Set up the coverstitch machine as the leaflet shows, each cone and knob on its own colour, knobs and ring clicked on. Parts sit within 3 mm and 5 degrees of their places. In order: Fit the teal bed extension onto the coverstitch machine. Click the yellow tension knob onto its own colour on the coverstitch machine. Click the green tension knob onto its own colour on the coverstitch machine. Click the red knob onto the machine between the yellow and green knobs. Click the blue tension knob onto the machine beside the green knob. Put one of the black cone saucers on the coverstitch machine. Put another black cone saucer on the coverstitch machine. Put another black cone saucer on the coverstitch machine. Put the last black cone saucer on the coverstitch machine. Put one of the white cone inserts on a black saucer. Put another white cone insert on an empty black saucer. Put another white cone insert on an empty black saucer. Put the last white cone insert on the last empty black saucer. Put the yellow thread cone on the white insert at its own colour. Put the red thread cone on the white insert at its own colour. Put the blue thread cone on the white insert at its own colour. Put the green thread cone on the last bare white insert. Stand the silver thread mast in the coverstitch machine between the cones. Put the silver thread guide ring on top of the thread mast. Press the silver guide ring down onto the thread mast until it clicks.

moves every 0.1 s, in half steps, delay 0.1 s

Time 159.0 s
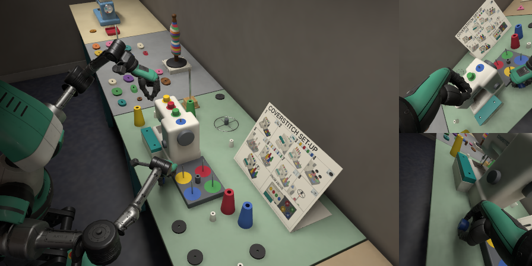C539 R465746477489599502514500599013t515527624i515567625m507544569r491541560l480540554e437696374 L456670517500600500401500485000t514458624i524450625m506449625r490459560l478460555e375671554

R498492499
R498486499500500497500m500500497r500501498l500501498
R498484499498500490500
R496486499497500482500
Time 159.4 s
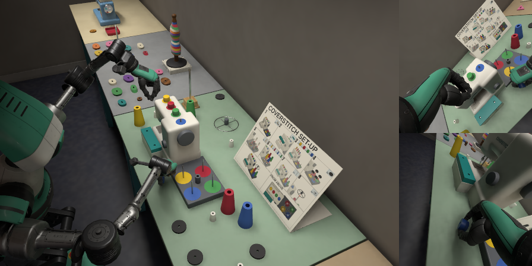C539 R465745477491600501514500599013t515527624i515567625m507544566r490541558l479540552e437695374 L456670517500600500401500485000t514458624i524450625m506449625r490459560l478460555e375671554

R495490496498500475500t500508498m500501498r500501499l500501499
R494492495498500472500
R494494495496500471500
R493494496496500468500r500501499e496466492
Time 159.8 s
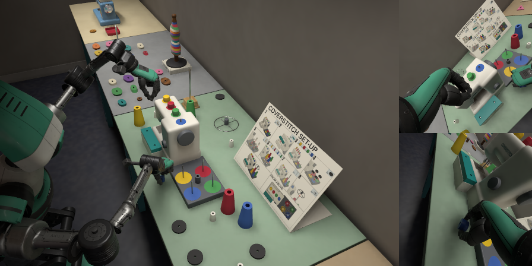C539 R465743476508600499514500599013t515527624i515567625m507545563r490542557l478541551e437691371 L456670517500600500401500485000t514458624i524450625m506449625r490459560l478460555e375671554

R494498495494500466500
R494500495494500464500
R492502494494500464500 Lt501495499
R491502495494500464500
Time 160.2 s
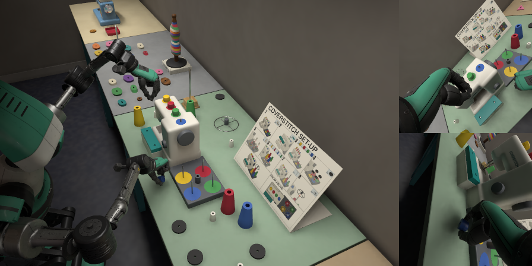C539 R465743475532595496514500599013t515527624i515567625m507545563r490543556l478541551e436685370 L456670517500600500401500485000t515458624i524450625m506449625r490459560l478460555e375672554

R493502496494500461500
R494504495494500461500e499488507 Lt500496499
R494502495494500461500
R494502495494500461500
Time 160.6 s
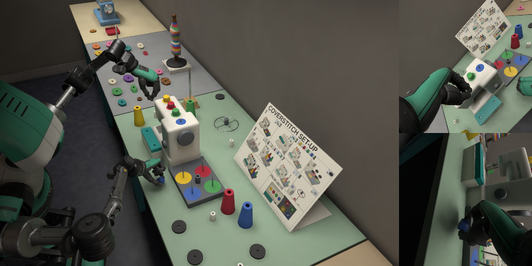C539 R465743473556583492514500599013t515527624i515567625m507545563r490543556l478541551e436683370 L456670517500600500401500485000t515458624i524450625m506449625r490459560l478460555e375672554

R494504495494500461500
R494506495495500462500
R495506493495500462500
R494504495494500464500e503506521
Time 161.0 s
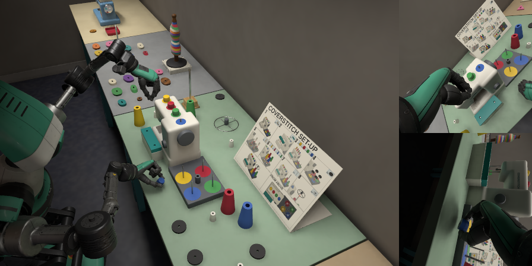C539 R464743472575565489514500599013t515527624i515567625m507545563r490543556l478541551e436684373 L456670517500600500401500485000t515458624i524450625m506449625r490459560l478460555e375672554

R497504495496502465500e502502525
R495504496494500466500
R495504496496500468500
R495504496496500471500
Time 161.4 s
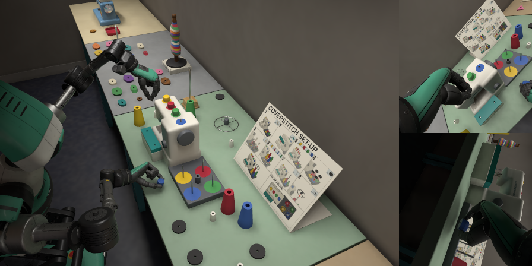C539 R464743471588547487515500599013t515527624i515567625m507545563r490543556l478541551e437685377 L456670517500600500401500485000t515458624i524450625m506449625r490459560l478460555e375671554

R498504496496500473500
R498506496497500476500
R498510496497500485500
R498514499
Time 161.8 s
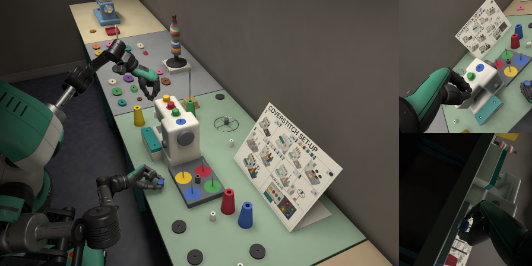C539 R464743470595529486514500599013t515527624i515567625m507545563r490543556l478541551e437688381 L456670517500600500401500485000t515458624i524450625m506449625r490459560l478460555e375671554

R501514498
R500514500
R500512500
R500510500
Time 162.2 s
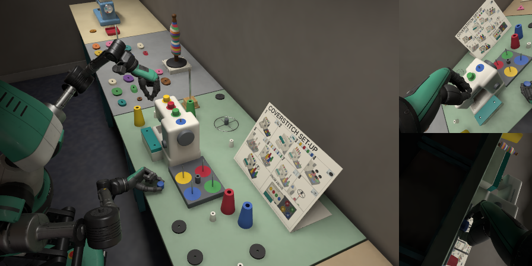C539 R464747470596526486514500599013t515527624i515567625m507545563r490543556l478541551e437690382 L456670517500600500401500485000t515458624i524450625m506449625r490459560l478460555e375671554

hold
Re501510498
hold
hold
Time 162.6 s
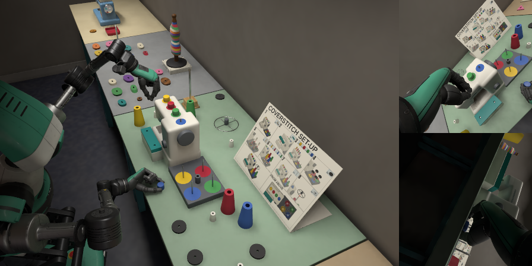C539 R464748470596526486514500599013t514527624i515567625m507545563r490543556l478541551e437691383 L456670517500600500401500485000t515458624i524450625m506449625r490459560l478460555e375671554

hold
hold
Lt501497498
hold
Rt501507499 Lt501496498
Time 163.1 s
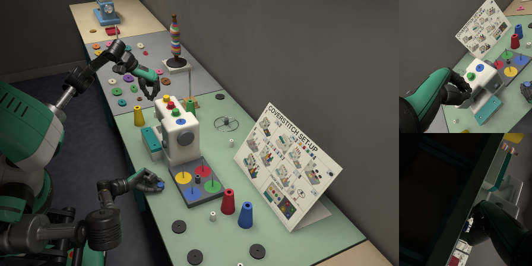C539 R464748470596526486514500599013t514527624i515567625m507545563r490543556l478541551e438692382 L456670517500600500401500485000t515458624i524450625m506449625r490459560l478460555e375672554

R500500500t501503499i501497499
R500502500t500499500i500501500
hold
Rt500499500i500502500
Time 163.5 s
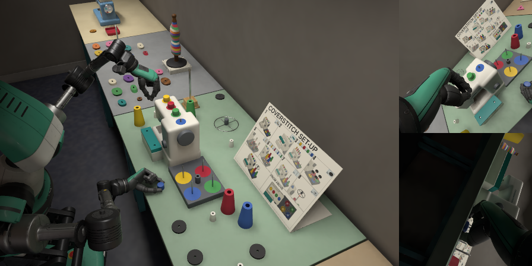C539 R464748470596526486514500599015t514526624i515567625m507545563r490543556l478541551e438692382 L456670517500600500401500485000t515458624i524450625m506450625r490459560l478460555e375672554

Rt500498500i500502500
Rt500496500i500504500
R494496500t500492500i500507500m500499505r500500503l500500503
R489490501t501492500i500507500m500500506r500499504l500499503
R482482503m500500506r500498507l501498506
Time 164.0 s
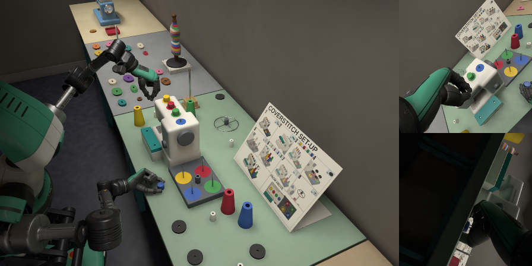C539 R464748470596526486514500599021t514522624i515572625m507544564r490543556l478541551e438692382 L456670517500600500401500485000t515458624i524450625m506450625r490459560l478460555e375672554

R477476502m500500506r500499504l500499504
R471470504m500499505r499501503l500500503 Lt501496499
R468466504r500500502l500500502
R468468504r500500502e500510500
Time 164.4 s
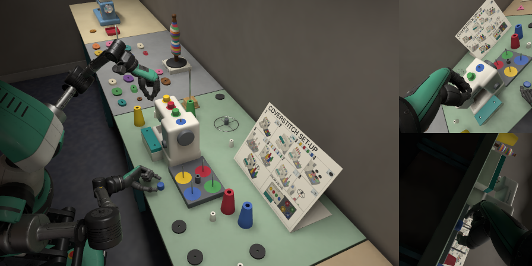C539 R459744471596526486514500599029t515517624i515577625m507544572r490541563l478540557e437690383 L456670517500600500401500485000t515458624i524450625m506450625r490459560l478460555e375672554

R473472504e500516500
R483482501m500500501r500499501l500500501
Rr500499501
R497498500
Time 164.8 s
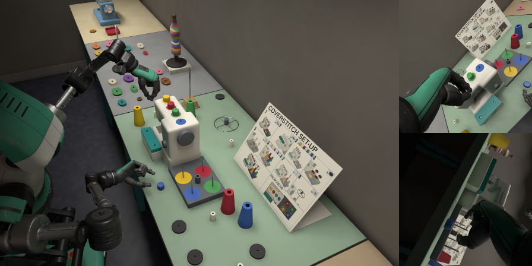C539 R454738471596526486514500599029t515516624i515577625m507543574r490541565l478540558e438692383 L456670517500600500401500485000t515458624i524450625m506450625r490459560l478460555e375672554

Rr500500501
Rr500500501l501499501
R500496497500502500500 L500504494500502500500t501497499i500501499
R503486487500508506500 L497516479500506500500t500504501i501494501m501493501r500500502l500501501
R508474475503512513500 L494530464500510500500t500517501i501482501m501482501l501501503
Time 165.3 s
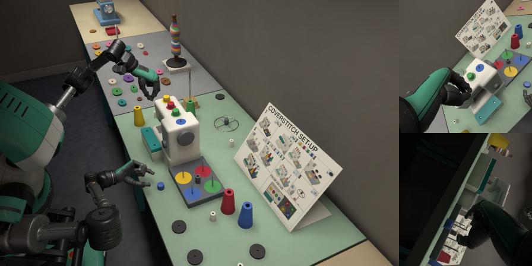C539 R454738471595526486515500599029t515516624i515577625m507543574r490540566l479539560e438692383 L456670517500600500401500485000t515458624i524450625m506450625r490459560l478460555e375672554

R512466463504516517500 L493542450500514500500t500523501i501480501m500476500l500501504
R513458456505520519500 L493552437500516500500t500520500i500481500r500500502l501501503
R516452450506524524500 L494564427500518500500i499489499r500500502l500500502
R518448445508526525500e493478452 L493572421500520500500m500497500e507512504
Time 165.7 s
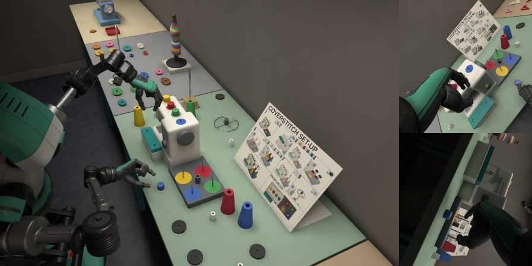C539 R456732465590536477525500597029t515516624i515577625m507543574r490540566l479539560e437690377 L455679508500600500400500494034t515478625i525430626m506428625r490459563l479461559e376675555

R521446441509528526500e490476450 L494576420500522500500r500500502
R521442441512528526500e489480451 L499578421500522500500
R519444440512528526500e487484453 L506584424498520499500
R520446439513528524500 L515590432497520500500
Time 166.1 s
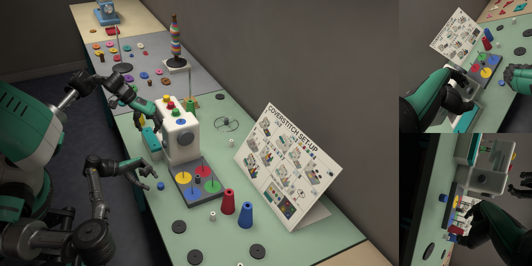C539 R459722453576554464543500591029t515516624i515577625m507543574r490540566l479539560e435685367 L454694492500600501400500509042t515482625i524425625m506425625r490459565l479461560e378677555

R523444438515528523500 L522588437499520502500
R520444439515528523500 L526590441500518500500
R520444439516528521500 L532586446498518499500
R520444439519528521500 L534582453498516499500
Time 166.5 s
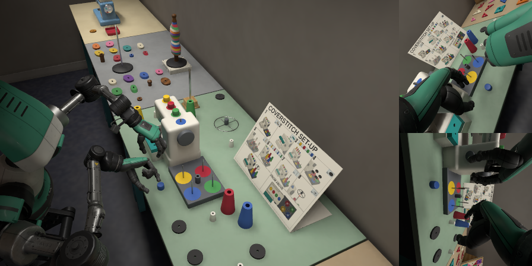C539 R463711440558570458559500581029t515516624i515577625m507543574r490540566l479539560e432684357 L458712478499600500403499522042t515482625i524424625m506425625r490459566l479461560e385682552

R522446437519528521500e479486459 L531570463500514500500e531522482
R522446437519528521500 L526560469501512498500e524514484
R520444436520528520500 L521544476500510497500
R519444437523528516500 L514532480498508499500
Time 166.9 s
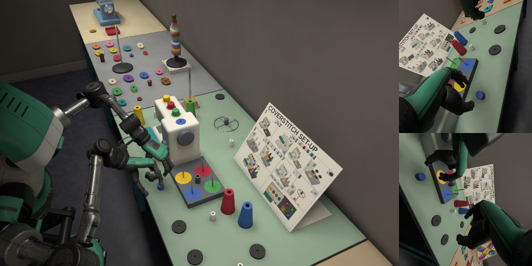C539 R466701427538582458574500568029t515516624i515577625m507543574r490540566l479539560e428681349 L465727470499600500405499533042t515482625i524424625m506425625r490459566l479461560e392687548

R520448436523528516500 L508518491
R520448436522526514500
R518446435522526514500
R518446435524528512500
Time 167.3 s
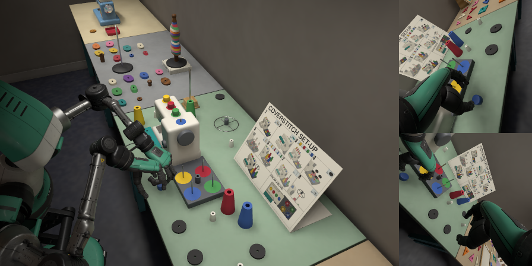C539 R470691415521592467585500552029t515516624i515577625m507543574r490540566l479539560e424680342 L467732468500600500407500536042t515482625i524424625m506425625r490459566l479461560e394689547

R518446435527528512500
R518448435525528511500
R517448436524526509500
R515452442523524507500
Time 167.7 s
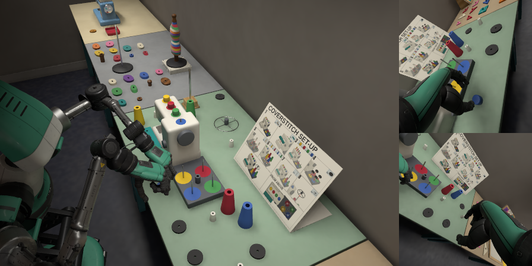C539 R473680402507598481594500535029t515516624i515577625m507543574r490540566l479539560e420679337 L467732468500600500407500536042t515482625i524424625m506425625r490459566l479461560e394689547

R513460451522520505500e484490481
R511468459517518504500
R508474465513514503500
R505480475510510501500
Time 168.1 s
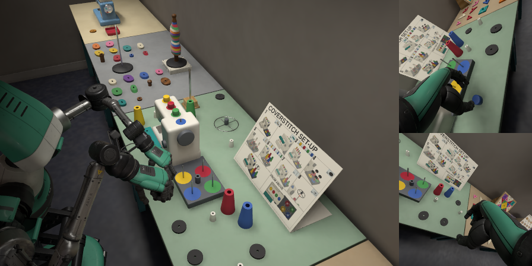C539 R476672392501600496598500520029t515516624i515577625m507543574r490540566l479539560e417678334 L467732468500600500407500536042t515482625i524424625m506425625r490459566l479461560e394689547

R503488487
hold
hold
hold
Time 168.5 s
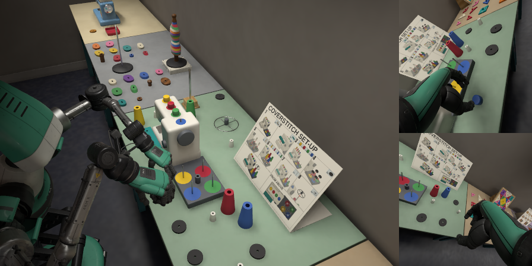C539 R477669389500600500599500516029t515516624i515577625m507543574r490540566l479539560e416677333 L467731468500600500407500536042t515482625i524424625m506425625r490459566l479461560e394689547

L495514503
L489532507
L487546510
L488548508
